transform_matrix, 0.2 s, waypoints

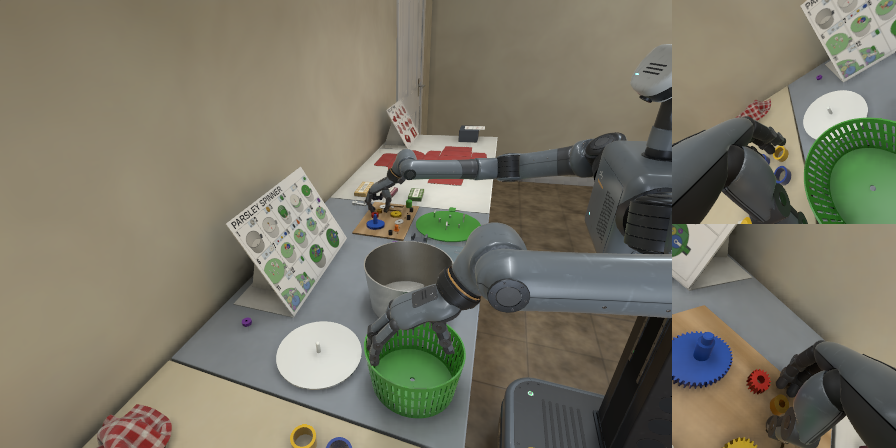R 774 -291 25, -1 0 -100, 100 9 -1, 34, tips 17 22 123, 26 72 125, 6 72 125, -13 40 66. L 471 519 189, 0 0 -100, -97 -26 0, 96, tips 17 13 122, 29 -106 123, 6 -107 125, -18 -107 121. Base. Camera 385 961 662, 37 -80 -47, -92 -38 -7
right matrix: -0.086 0.996 -0.010 0.774 0.996 0.086 0.002 -0.291 0.003 -0.010 -1.000 0.025; gripper: 0.034; thumb: 0.017 0.022 0.123; index: 0.026 0.072 0.125; middle: 0.006 0.072 0.125; ring: -0.013 0.040 0.066
left matrix: 0.258 -0.966 0.005 0.471 -0.966 -0.258 -0.002 0.519 0.003 -0.004 -1.000 0.189; gripper: 0.096; thumb: 0.017 0.013 0.122; index: 0.029 -0.106 0.123; middle: 0.006 -0.107 0.125; ring: -0.018 -0.107 0.121
base: 0.000 0.000 0.000

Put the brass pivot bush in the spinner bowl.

right matrix: -0.076 0.997 -0.005 0.774 0.997 0.076 0.007 -0.291 0.008 -0.004 -1.000 0.025; gripper: 0.030; thumb: 0.017 0.025 0.123; index: 0.026 0.069 0.125; middle: 0.006 0.069 0.125; ring: -0.013 0.040 0.067
left matrix: 0.249 -0.968 0.006 0.471 -0.968 -0.250 -0.012 0.518 0.013 -0.003 -1.000 0.190
base: -0.001 0.000 0.000
